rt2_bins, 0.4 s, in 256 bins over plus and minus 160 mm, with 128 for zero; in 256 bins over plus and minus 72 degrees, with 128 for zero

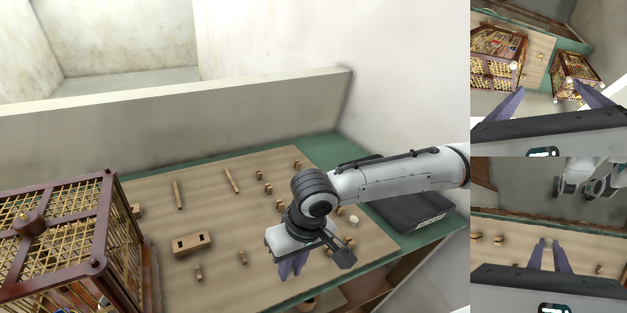R 318 -252 73, 0 0 -100, 8 100 0, 23. L 340 382 430, 47 18 -87, -35 94 0, 128. Base. Head -25 37. Camera 149 -37 589, 72 -34 -60, -42 -91 0

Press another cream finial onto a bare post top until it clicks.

0 133 178 186 128 128 128 254 128 128 128 128 128 128 0 128 128 128 128 128
